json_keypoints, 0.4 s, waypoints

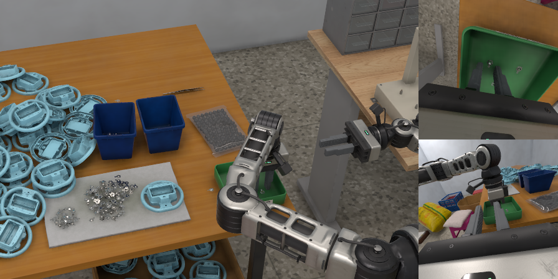R 489 103 133, 0 100 0, 100 0 0, 23. L 513 260 16, 1 0 -100, 0 100 0, 23. Camera -650 806 1304, 71 -24 -66, -30 -95 3
{"right": {"points": [489.0, -17.1, 133.3, 467.9, 103.0, 133.3, 510.8, 102.8, 133.2]}, "left": {"points": [511.5, 260.0, 136.0, 512.6, 281.2, 16.0, 512.6, 238.2, 16.1]}}

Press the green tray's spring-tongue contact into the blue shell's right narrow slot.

{"right": {"points": [489.0, -17.1, 133.1, 467.9, 103.0, 133.0, 510.9, 102.8, 133.0]}, "left": {"points": [510.6, 259.4, 135.0, 512.5, 275.4, 15.1, 512.5, 243.8, 15.0]}}
